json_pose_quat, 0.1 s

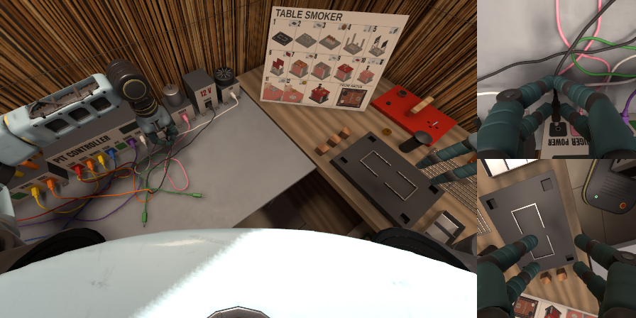R 260 -422 214, 0 0 -100, -30 96 0, 40, tips 18 -28 131, 19 28 131, -19 28 131, -19 -29 131. L 434 237 64, 0 0 -100, -53 85 0, 0, tips 18 2 131, 19 -7 132, -19 -11 131, -19 10 130. Base. Head 0 63. Camera 115 0 543, 45 0 -89, 0 -100 0
{"right": {"position": [0.260, -0.422, 0.214], "rotation": [0.001, -0.150, 0.989, 0.000], "gripper": 0.040, "thumb": [0.018, -0.028, 0.131], "index": [0.019, 0.028, 0.131], "middle": [-0.019, 0.028, 0.131], "ring": [-0.019, -0.029, 0.131]}, "left": {"position": [0.434, 0.237, 0.064], "rotation": [0.002, 0.275, -0.962, -0.001], "gripper": 0.000, "thumb": [0.018, 0.002, 0.131], "index": [0.019, -0.007, 0.132], "middle": [-0.019, -0.011, 0.131], "ring": [-0.019, 0.010, 0.130]}, "base": [0.000, 0.000, 0.000], "head": [-0.001, 1.101]}

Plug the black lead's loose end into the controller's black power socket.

{"left": {"position": [0.448, 0.248, 0.045], "rotation": [-0.002, 0.288, -0.958, -0.001], "thumb": [0.019, -0.036, 0.097], "index": [0.019, 0.043, 0.075], "middle": [-0.019, 0.037, 0.081], "ring": [-0.019, -0.037, 0.082]}}
